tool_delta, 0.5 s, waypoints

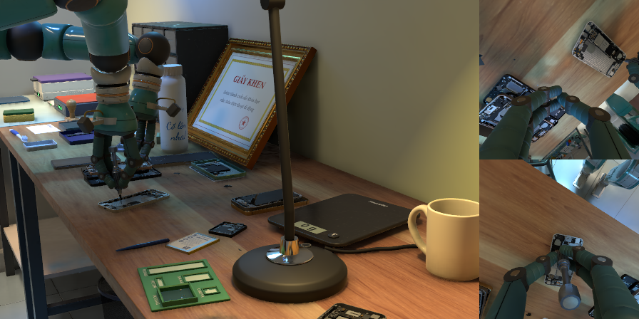R -232 333 1183, 0 100 0, -85 0 52, 4, tips 0 -10 145, 12 9 146, -12 13 145. L -231 335 1342, -20 95 -23, -33 -29 -90, 0, tips 0 6 145, 12 -4 146, -12 -3 146. Base. Camera 391, -1 25 97, 100 2 0

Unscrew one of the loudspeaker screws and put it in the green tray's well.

R500500504500500500496t500514493i500495498m500483492 L500500500t500498499i500502499m500502500 B500500500
